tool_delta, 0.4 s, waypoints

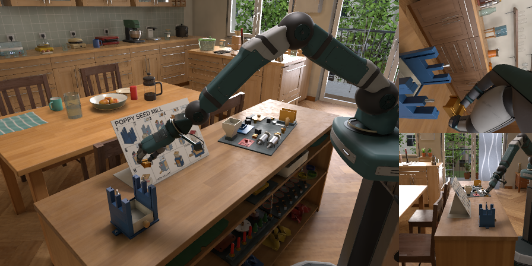R -175 461 797, -42 82 38, -79 -12 -60, 8, tips 17 32 125, 15 65 126, 7 45 63. Base. Camera 1474, 0 42 91, 100 -1 0

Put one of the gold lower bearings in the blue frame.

R549602493489502494492t501511497i502488497m500500500 B500500500
